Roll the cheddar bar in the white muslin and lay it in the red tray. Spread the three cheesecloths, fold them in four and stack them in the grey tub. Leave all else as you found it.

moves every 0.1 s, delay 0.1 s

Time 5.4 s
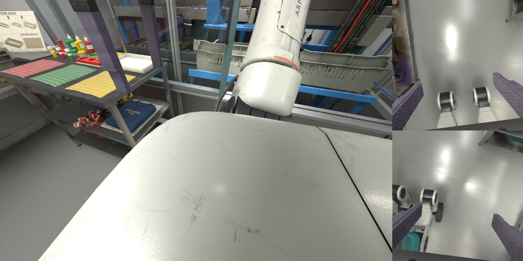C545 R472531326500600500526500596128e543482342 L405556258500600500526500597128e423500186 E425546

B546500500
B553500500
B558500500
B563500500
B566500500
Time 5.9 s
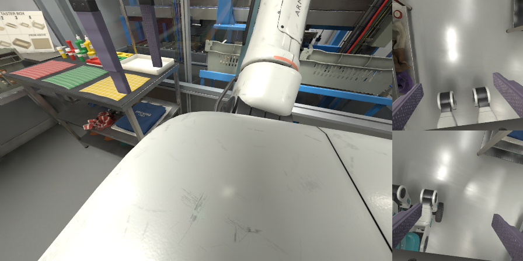C546 R472531326500600500526500596128e543482342 L405556258500600500526500597128e423500186 E425546

B568500500
B569500500
B568500501
B566500501
B563500500
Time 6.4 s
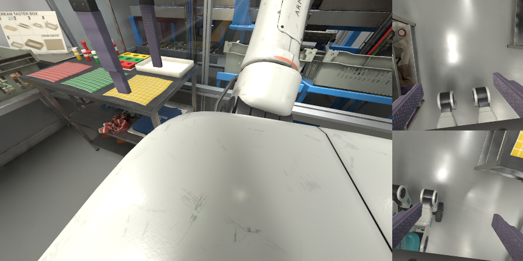C546 R472531326500600500526500596128e543482342 L406556258500600500526500597128e424500186 E425546

B558500500
B552500500
B546500500
B539500500
B530500500
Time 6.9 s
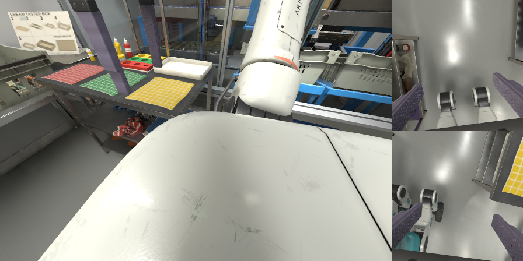C546 R472531326500600500527500596128e543482342 L406556258500600500526500597128e424500186 E425546

B521500500
B512500500
B504500501
B501500505
B502500512
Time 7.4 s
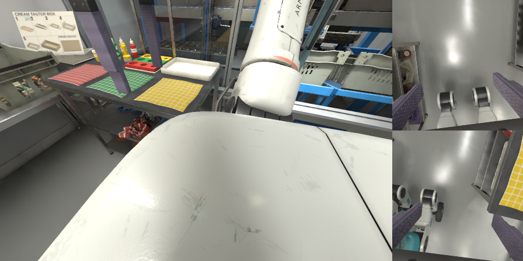C546 R472531326500600500527500596128e543482342 L406556258500600500526500597128e424500186 E425546

B505500520
B507500527
R499500499 L499500499 B508500534
B509501540
B511501546
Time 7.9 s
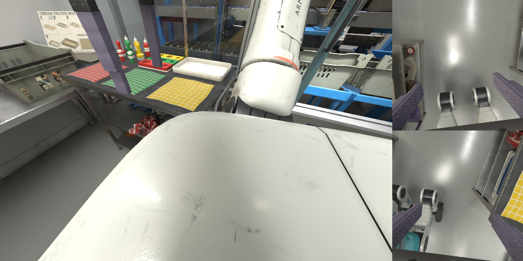C546 R472531325500600500526500596128e540482342 L405556258500600500526500597128e424500184 E425546

L500500499 B512500552
B513500558
B514501563
B515501567
R499500500 B516501571
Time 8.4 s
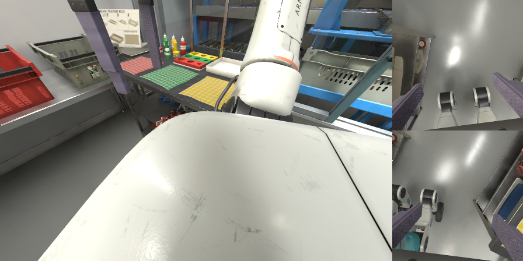C546 R472531325500600500526500596128e543482341 L405556258500600500526500597128e423500186 E425546

B517501574
B518501577
B518502580
L500500499 B518502582
B519501583
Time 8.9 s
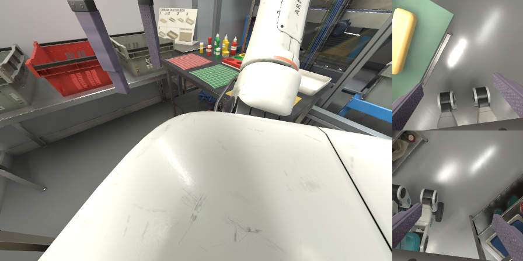C546 R472531325500600500526500596128e538482342 L405556258500600500526500597128e424500183 E425546

B519501584
B519501583
B518502582
L500500500 B518502581
B518501579
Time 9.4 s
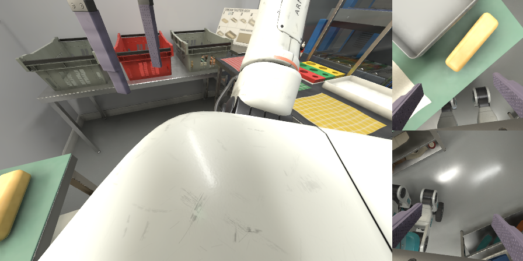C546 R472531325500600500526500596128e538482342 L405556258500600500526500597128e424500183 E425546

B517501576
R500500500 B516501573
B516501569
B515501565
B514501560
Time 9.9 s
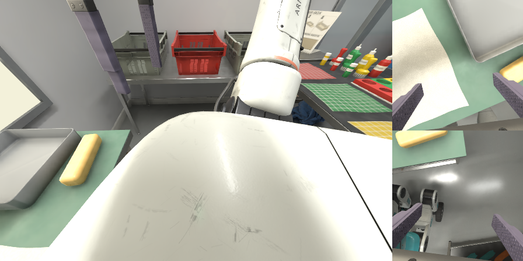C546 R472531325500600500526500596128e539482342 L405556258500600500526500597128e424500183 E425546

B512501555
B511500549
R501500500 L500500501 B510500543
B508500536
B506500530
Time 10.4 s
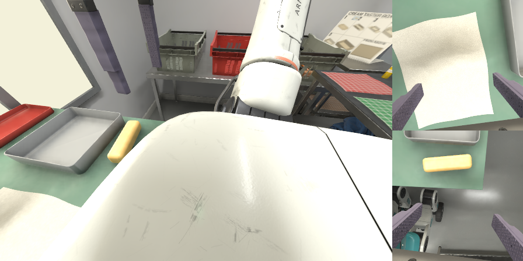C546 R472531325500600500526500596128e541482342 L405556258500600500526500597128e424500185 E425546

B505500523
B504500516
R501500501 L501500501 B502500508
hold
hold
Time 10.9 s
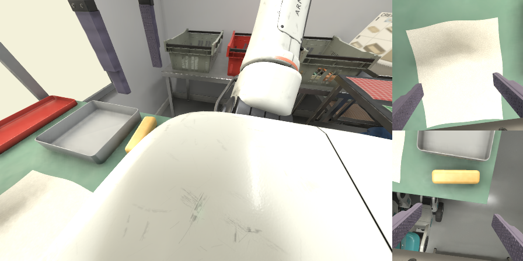C546 R472531326500600500527500596128e543482342 L406556258500600500526500597128e424500186 E425546

hold
hold
E506499
E524499
E553498
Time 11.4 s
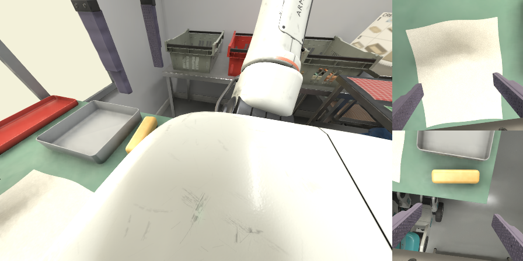C545 R475531326500600500529500596128e546482340 L406556261500600500529500596128e422500188 E427546

E585497
E614495
E636495
E649494
E651494
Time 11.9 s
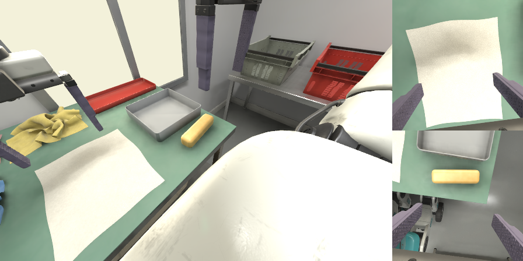C544 R534531325500600500578500562128e601483296 L440557310500600500578500562128e412500241 E462544

E642495
E622496
E594497
E560497
hold
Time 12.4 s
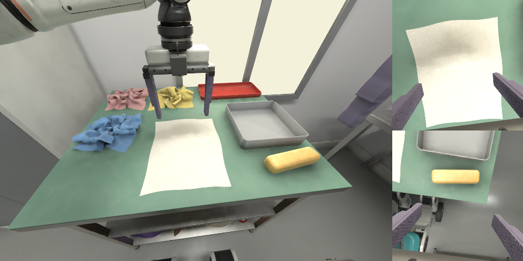C543 R583532288500600500600500504128e621483226 L499557331500600500600500505128e436501291 E498543

hold
hold
hold
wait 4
R498501501500500502500
R496502502501501504500
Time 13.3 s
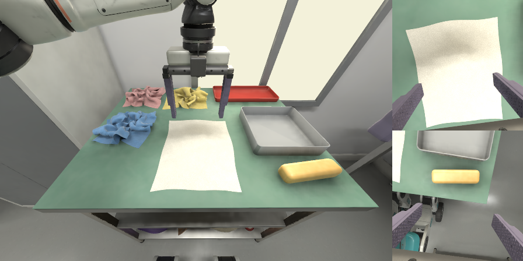C543 R586532285500600500600500500128e620483221 L503557331500600500600500501128e438501294 E500543

R493503503502502506500e503503495
R490504503503502508500e503504493
R487504504503503511500e505507492
R484503506504504513500e506509492
R481502508505504516500e507511492
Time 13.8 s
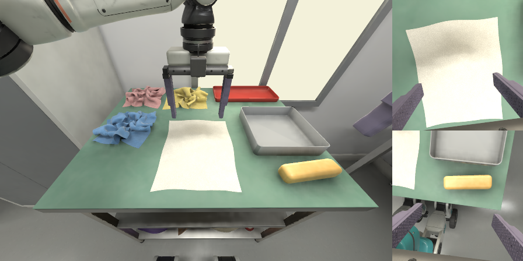C543 R580534287485599505599516496128e622486218 L503557331500600500600500501128e438501294 E500543

R478501510505505518500e509513491
R476498512505506520500e509514491
R474494514505507523500e510517491
R473489515506508525500e511520491
R473484517506509527500e511521491
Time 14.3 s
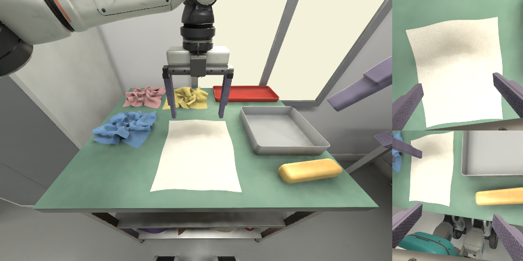C543 R566532294447582519582556488128e628495213 L503557331500600500600500501128e438501294 E500543

R474479519505510529500e511522492
R477474522504511531500e511524494
R481470524503512533500e511526496
R485467526501513534500e511527499
R491465528499514535500
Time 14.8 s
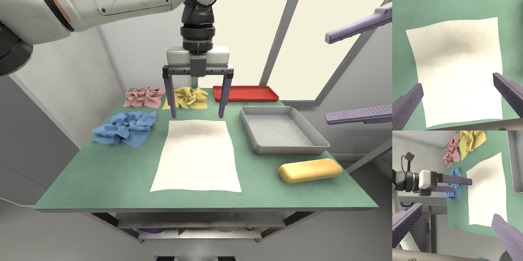C543 R554517306416538539532592479128e634508210 L503557331500600500600500501128e438501294 E500543

R497466530496515535500
R503470532493515535500
R509476535490515535500
R512486537487515534500e508528512
R512498537484515532500e506526516
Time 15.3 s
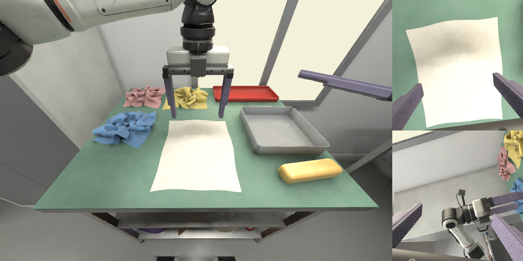C543 R556503322419494559469589467128e638520213 L503557331500600500600500501128e438501294 E500543

R511510538480514530500e505523519
R510521537475514528500e504520521
R514523533472515528500e502514518
R526513526472516530500e501507509
R540502517473517531500e501503499
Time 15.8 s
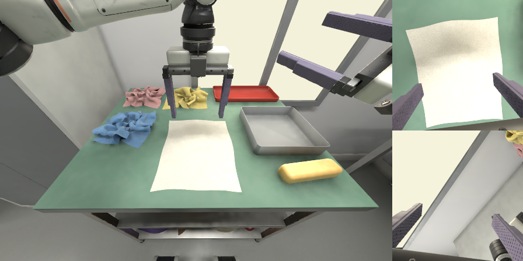C543 R563510341446487583419537454128e640532223 L503557331500600500600500501128e438501294 E500543

R548491507475518533500e501502491
R548488496478517533500e500502488
R542488486481515529500e500504487
R535490478484513524500e500507488
R528492473486511520500e499508488
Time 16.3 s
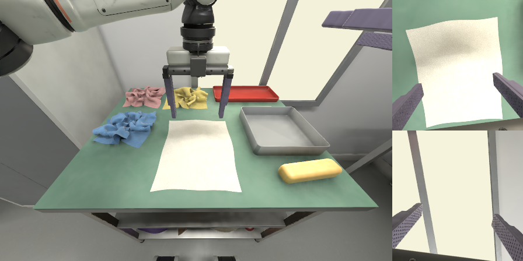C543 R588505339479505598408465483128e640534217 L503557331500600500600500501128e438501294 E500543

R522496469487509517500e499511491 Le499500500
R516500465487507516500e499513492
R509504463487505515500e499512493
R504510462487503513500e498512495
R498517462484501514500e499512501
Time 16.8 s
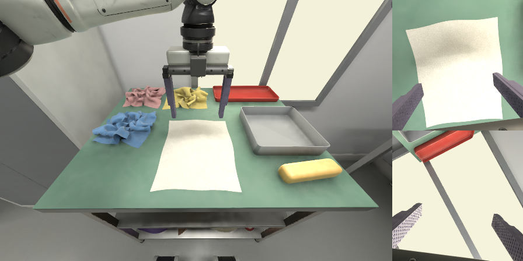C543 R595506319487524596422437505128e639541213 L503557331500600500600500501128e438501294 E500543

R491529468477500517500e501503510
R484541482468502519500e504486524
R481548494463505518500e504474533
R483546499464508514500
R487542498467510510500
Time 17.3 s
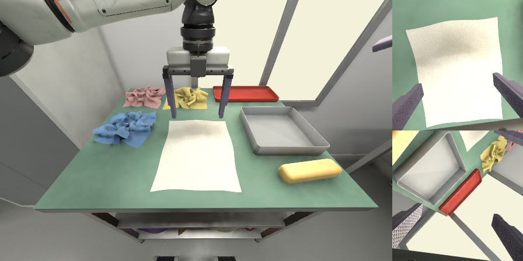C543 R589524310478563575445429544128e640538221 L503557331500600500600500501128e438501294 E500543

R490537495469511506500
R492532492471512503500
R494527491474512501500
R496522490477512499500
R498518489480511498500e493484520
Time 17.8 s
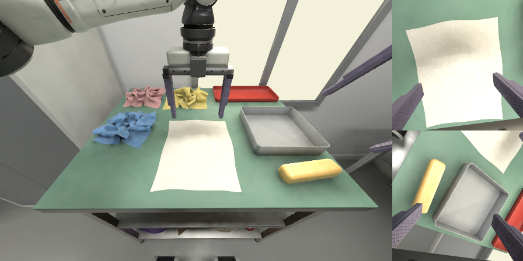C543 R584543306485594532466465587128e638523241 L503557331500600500600500501128e438501294 E500543

R499515489482511496500
R500510491485510495500
R500509492487508496500
R501507493490507496500
R501505494492506496500
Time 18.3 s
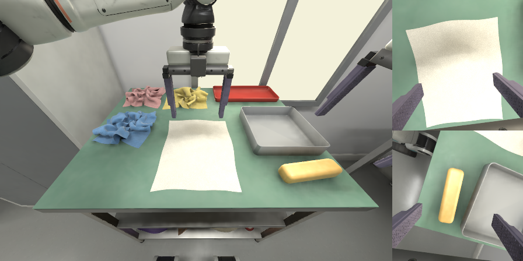C543 R584549301496600507482493598128e634517250 L503557331500600500600500501128e438501294 E500543

R500503496494504497500
R500502497496503498500
hold
R500500499499500500500
hold
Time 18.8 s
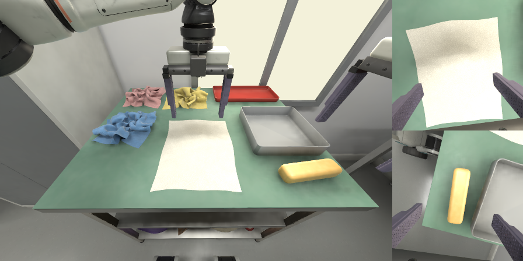C543 R584550299500600500486500599128e633516253 L503557331500600500600500501128e438501294 E500543

hold
R500502501500500500496 L497500498500503500500
R500504501500500500489 L493501496500505500492
R499507500 L489501493500509500500
R499509500500500500479 L486501491500512500486
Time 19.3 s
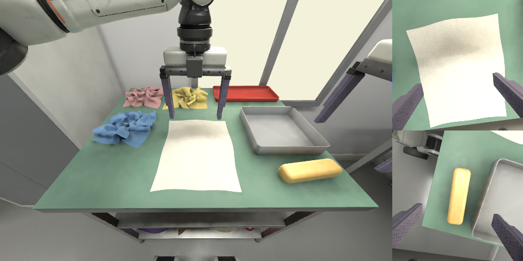C543 R584552299500600500486500599118e633516253 L500557329500600500600500493128e435501294 E500543

R499511501 L483502489500514500500
R498512502500500500490 L481502488500516500487
R498512501 L479502487500517500500
R499513501501500500490 L479502487499517500493e477501495
R499513501 L480502487499516501500
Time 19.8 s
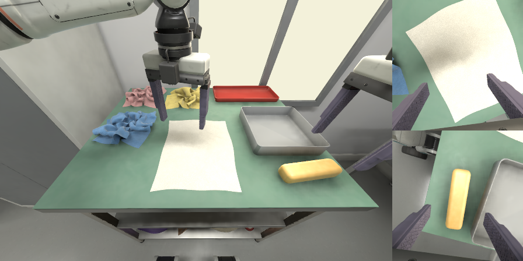C543 R583558300500600500486500599088e634518253 L491558323501600501594500466100e424503293 E500543

R499513501500500500490 L480502487500516501493
R499513501 L479503487500517500500
R500512500500500500493 L479502487499517500493
R500512500 L480502487499517500500
R500513500 L480502487500517500494
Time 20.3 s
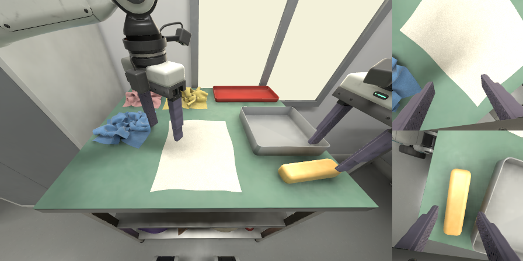C543 R583565300500600500486500599070e635522251 L479560315501600500577500436086e409506289 E500543

R500513500 L479502487500517501500
R500513500 L479502487499516501493
R500513500 L480502487499516500500
R500512500 L480502487500517500493e480504488
R500512500 L480502487500517500500
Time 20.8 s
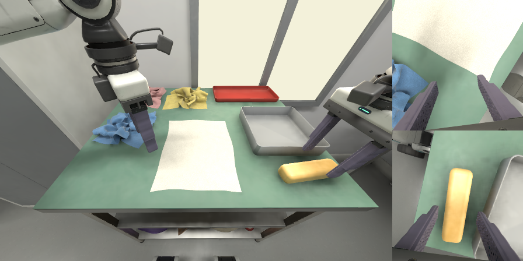C543 R583572300500600500486500599070e635524250 L469561309501600500555500417066e400509285 E500543

R500513500 L480502487500516501493
R500513500 L479503487499516501500
R500513500 L480502487499517500493
R500513500 L480502487500517500500
R500512500 L480502488500516500495
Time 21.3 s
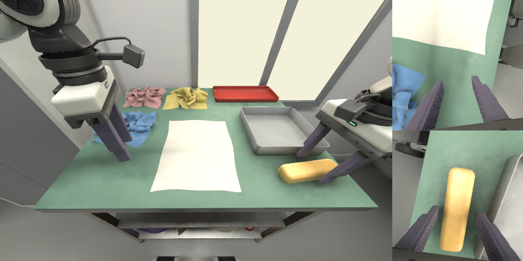C543 R583579300500600500486500599070e636526249 L458562302500600500526500403052e390513278 E500543

R500511500 L481502489500515501500
R500510500 L484501490500513501500
R500508500 L488501492500510500500
R500505500 L492501495499507500500
R500502500 L496500498
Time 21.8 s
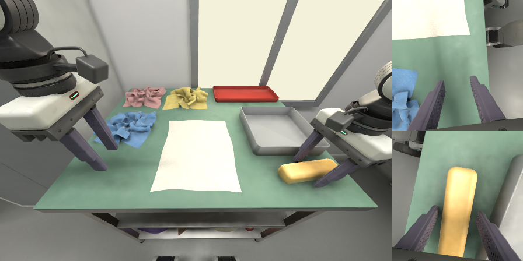C543 R583585300500600500486500599070e637528249 L449563296500600500501500400047e382517270 E500543

L499500499500500500497
R500500500
L500500500500500500500
hold
hold
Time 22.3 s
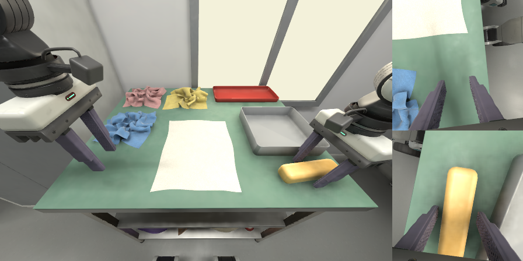C543 R583585300500600500486500599070e637528249 L449563296500600500500500400044e381517269 E500543

hold
R500500498500500500497
R500500497
hold
R500500499
R500500499500500500497
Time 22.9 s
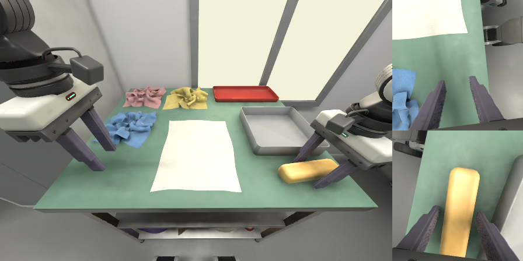C543 R583585299500600500486500599067e637528248 L449563296500600500500500400044e381517270 E500543

hold
R501500500500500500497
hold
R500500501500500500497
hold
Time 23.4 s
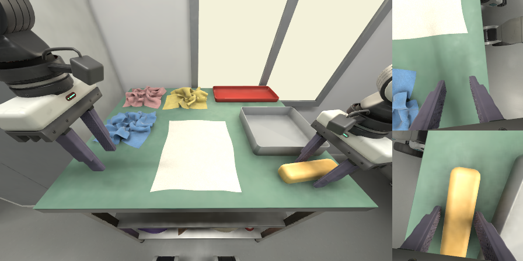C543 R583585299500600500486500599058e637528248 L449563296500600500500500400044e381517270 E500543

R500500500500500500497
hold
R500500500500500500497
hold
R500500500500500500497
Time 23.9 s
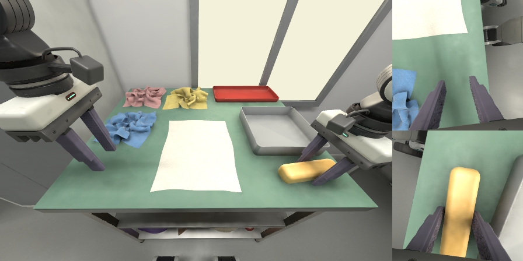C543 R583585299500600500486500599052e637528248 L449563296500600500500500400044e381517270 E500543

hold
R500500500500500500497
hold
R500500500500500500497
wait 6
R499494499
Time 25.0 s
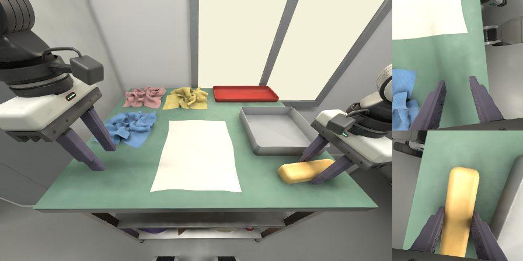C543 R583585299500600500486500599045e637528248 L449563296500600500500500400044e381517270 E500543

R498487499e498493502
R495480500e497488504
R489476500e495488510
R478476502
R468479504
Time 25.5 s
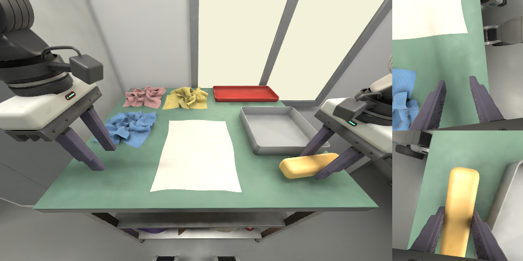C543 R579576299500600500486500599045e635524250 L449563296500600500500500400044e381517270 E500543

R464486505500501500500
R464494505500502500500
R464499506500502500500e479485528
R463499509500503500500e477485528
R462499510500503500500e476487528
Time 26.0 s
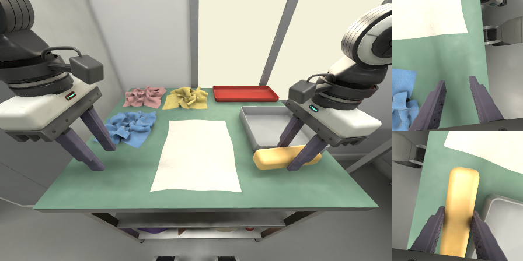C543 R557571303501600500490500599045e623514269 L449562296500600500501500400044e382517270 E500543

R462500510500503501500e473489528
R462500512500503501500e472490526
R462499513500503500500e470491525
R462499513500502500500e467492524
R462500513501502501500e467493521
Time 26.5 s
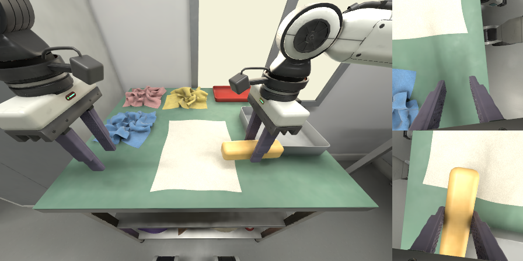C543 R539571308501600499495501600045e610509281 L449563296500600500500500400044e382517270 E500543

R462500512501503501500
R463500512500503500500
R464500512500503500500
R465501511501503501500
R464505511e467500512
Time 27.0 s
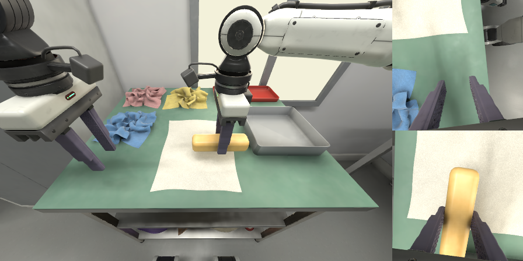C543 R518572315501600499500501600045e591507292 L449563296500600500501500400044e382517270 E500543

R464511511e465502511
R472517508e473506509
R483519505e484509507
R492517503e494507504
R498514501
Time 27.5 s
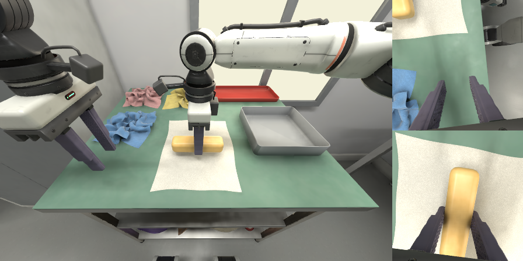C543 R504580319500600500501500600045e576509297 L449563296500600500500500400044e382517270 E500543

R500509500
R501505500500500500500
hold
R500500499
hold
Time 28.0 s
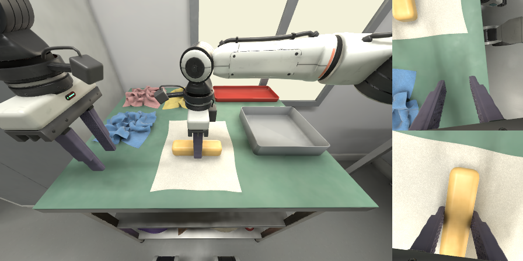C543 R504584319500600500501500600045e575512298 L449563296500600500500500400044e382517270 E500543

R500499500
R500500500500500500519
hold
hold
hold
hold
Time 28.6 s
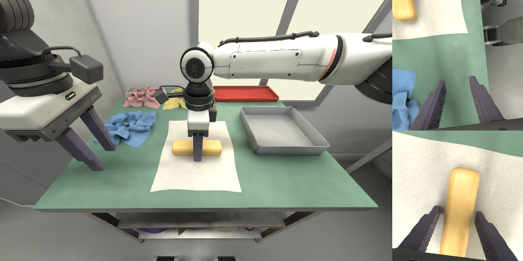C543 R503584319500600500501500600064e575512298 L449563296500600500501500400044e382517270 E500543

hold
R500490500 L507502500
R500479500 L516504499e510494510
R501474499500500500497 L524506499e515492515
R503475496 L529509499500501500497e519494519
R513482485 L531512499
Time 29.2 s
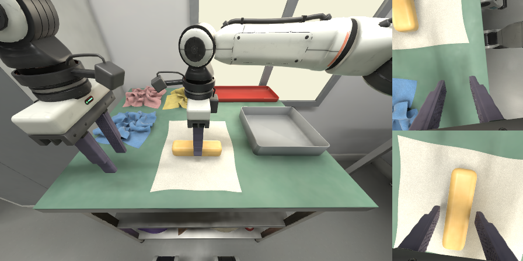C543 R504576319500600500501500600062e575509297 L456565296500600500500500400044e385516274 E500543

R522490472500500500497 L531513499
R527497467 L531514499
R527502467499500500497e530496488 L529516499
R526509468 L529517499
R525514470499500499497 L528518498
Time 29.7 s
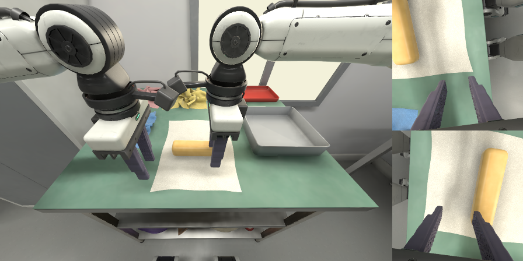C543 R516573304500600500501500600055e589505292 L473573295500600500500500400041e398515285 E500543

R520519476 L524521499
R513522483500500500497 L517523499
R506523490 L509521499e507505505
R502521495499500500497 L503517499
R500512499 L500510501
